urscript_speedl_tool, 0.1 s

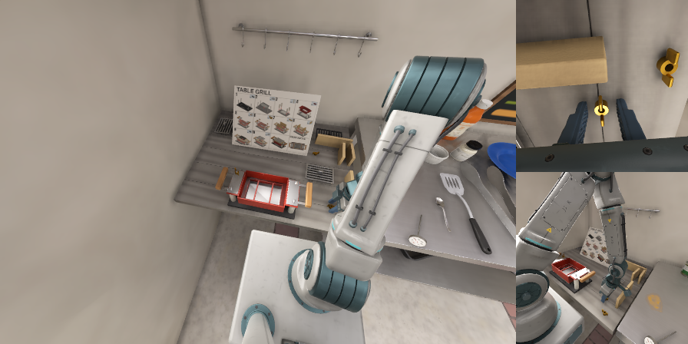R 324 704 308, -20 98 4, -20 0 -98, 36. Base. Camera 718, 0 82 57, 100 0 0

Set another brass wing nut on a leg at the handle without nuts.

speedl(in_tool([0.004, -0.002, -0.002, 0.00, 0.00, 0.00]), a=5)
rq_move(255)
set_base([0.000, 0.000, 0.00])
